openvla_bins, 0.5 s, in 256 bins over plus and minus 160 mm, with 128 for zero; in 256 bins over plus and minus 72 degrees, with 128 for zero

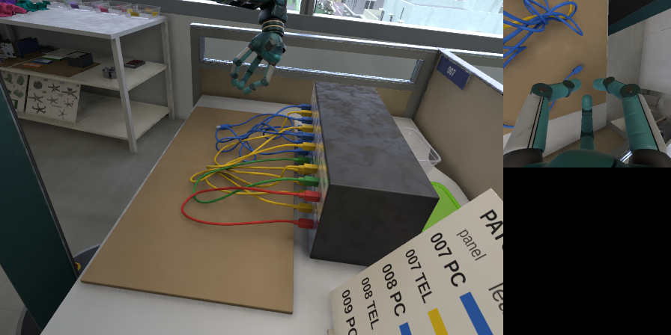R -28 -230 868, -58 78 22, -73 -62 29, 24, tips 0 -20 152, 17 10 152, -18 10 152. Base. Camera 442, 7 -82 -57

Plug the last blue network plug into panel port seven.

126 157 148 128 128 128 41 128 128 128 128 128 128 128 128 128 128 128 128
